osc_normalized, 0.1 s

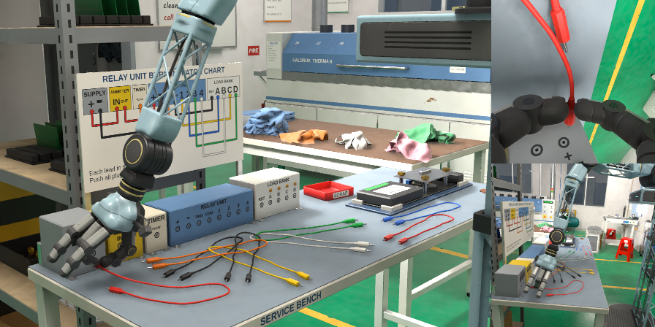R 668 525 50, 24 37 -89, -16 92 34, 5, tips 0 -17 158, 30 97 176, 0 11 160, -30 94 177. Base. Camera -629 1091 571, 78 -59 -21, -61 -79 -1

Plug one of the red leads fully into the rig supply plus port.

[0.026, 0.002, -0.003, 0.000, 0.000, 0.000, 1.00, 0.000, 0.000, 0.000, 0.000, 0.000, 0.000, 0.000, 0.000, 0.000, 0.000, 0.000, 0.000, 0.000, 0.000, 0.000]
